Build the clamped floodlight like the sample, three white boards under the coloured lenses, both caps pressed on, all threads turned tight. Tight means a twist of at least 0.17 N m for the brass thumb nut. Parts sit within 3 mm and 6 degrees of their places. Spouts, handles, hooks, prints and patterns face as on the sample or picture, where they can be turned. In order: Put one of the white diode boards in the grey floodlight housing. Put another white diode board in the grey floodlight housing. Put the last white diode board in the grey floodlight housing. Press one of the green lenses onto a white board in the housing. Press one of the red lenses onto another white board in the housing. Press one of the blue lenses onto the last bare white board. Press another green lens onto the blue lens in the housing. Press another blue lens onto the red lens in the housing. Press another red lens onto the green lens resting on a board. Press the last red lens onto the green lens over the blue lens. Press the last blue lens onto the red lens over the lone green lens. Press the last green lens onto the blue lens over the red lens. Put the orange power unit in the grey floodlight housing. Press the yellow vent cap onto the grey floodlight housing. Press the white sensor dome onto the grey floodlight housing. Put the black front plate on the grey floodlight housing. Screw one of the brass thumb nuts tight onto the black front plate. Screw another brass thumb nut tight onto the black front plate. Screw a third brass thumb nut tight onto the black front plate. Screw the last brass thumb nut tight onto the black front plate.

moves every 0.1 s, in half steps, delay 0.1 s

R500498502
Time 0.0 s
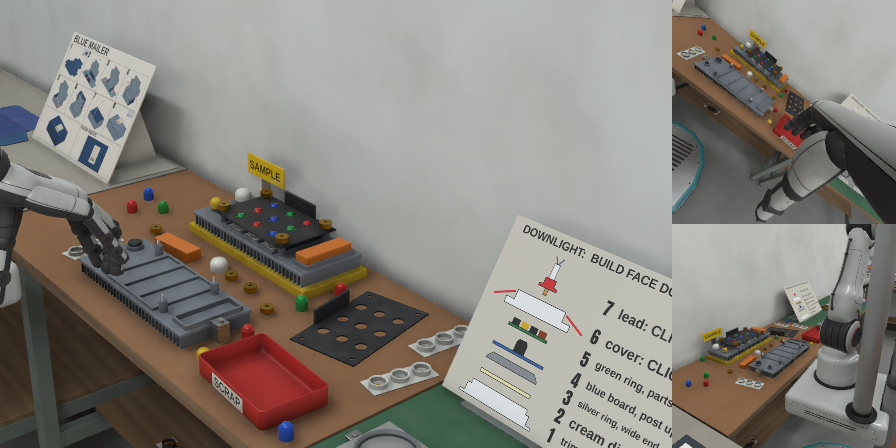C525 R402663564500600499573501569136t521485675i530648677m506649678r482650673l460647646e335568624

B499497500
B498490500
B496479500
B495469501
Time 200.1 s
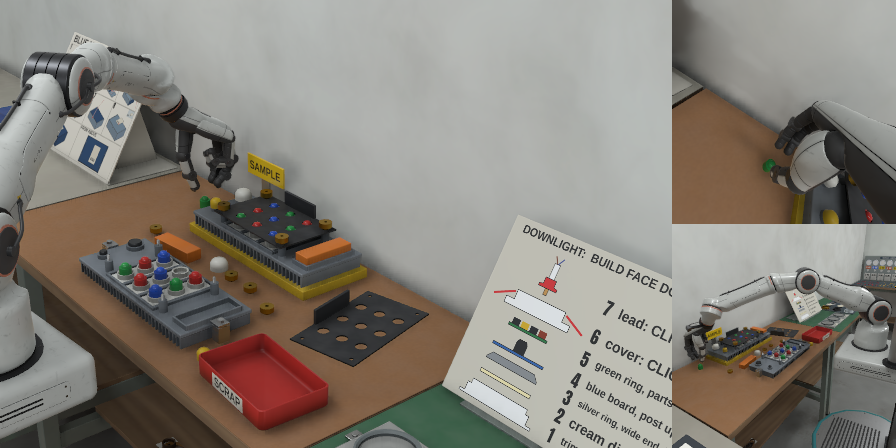C525 R432709772501600500579500562030t521541677i534592678m509592678r486557594l470555585e389619649

hold
hold
R497510497
R497522495
R497532495
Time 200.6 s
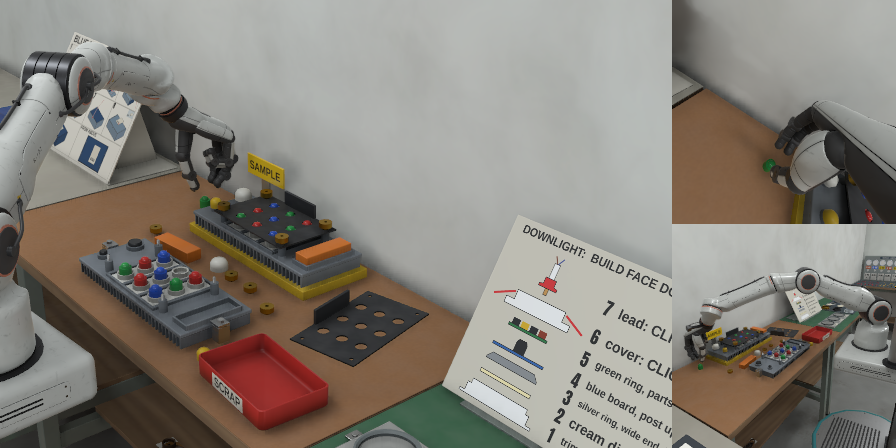C525 R431709771501600500579500562030t521541677i534592678m509592678r486557594l470555585e389619649

R497532497
R497526497
R497518497t500503500i500497500m500496500
R499510496t500506500i500495500m500494500
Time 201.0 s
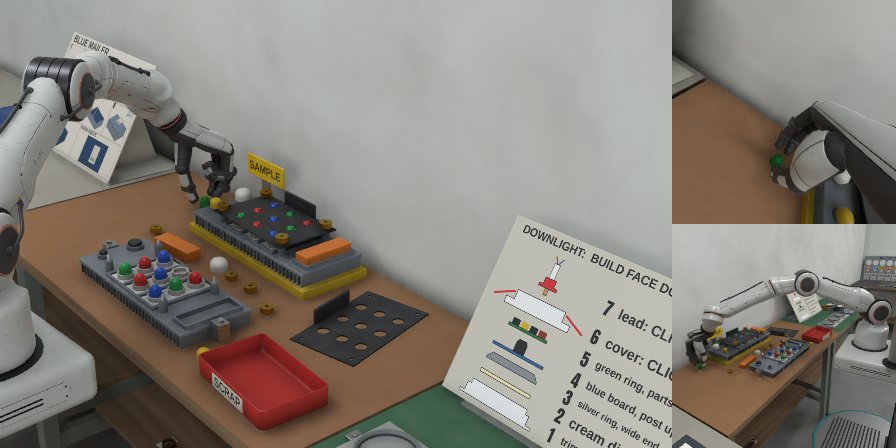C525 R431717771501600500579500562030t521541677i534592678m509592678r486557594l470555585e389621650

R500506498
Rt500505500i500495500m500494500
Rt500505500i500495500m500494500
Rt500499500i500495500m500499500
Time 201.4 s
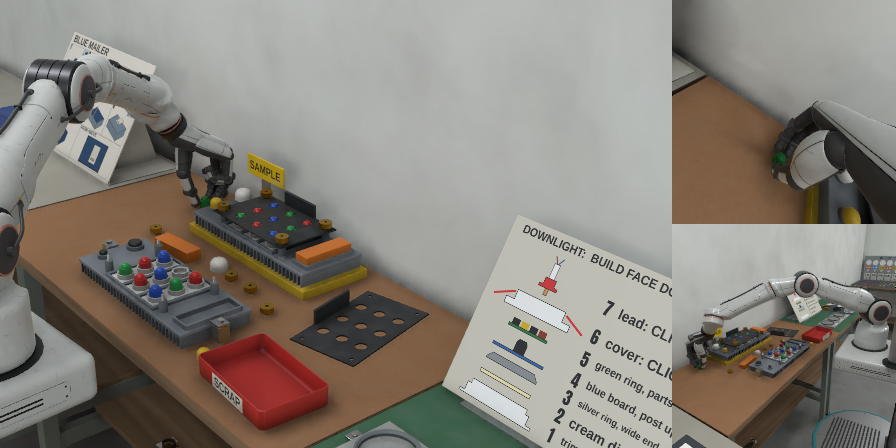C525 R431719771501600500579500562019t521546677i534587678m509586678r486557594l470555585e389622650

Rt500499500i500495500m500500499
R499500496i500495500
Rt501506499i499499500m500496499r500500499
Rt501512497i499498498m500494498r500500496l500500497
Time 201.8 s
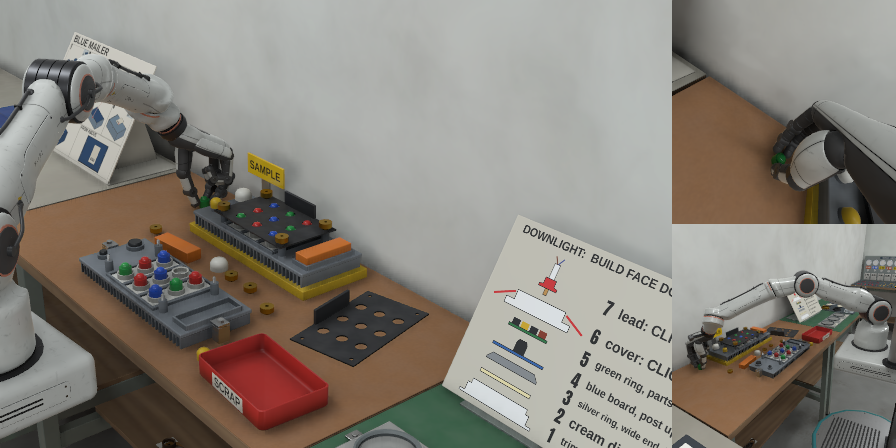C525 R431719771501600500579500562017t521545677i534582678m509585678r486557594l470555585e389622650

Rt501515496i499497498m499493498l501500496
Rt501511497m499494498r500500496
Rr500500496l501501496
R501496498r500500496
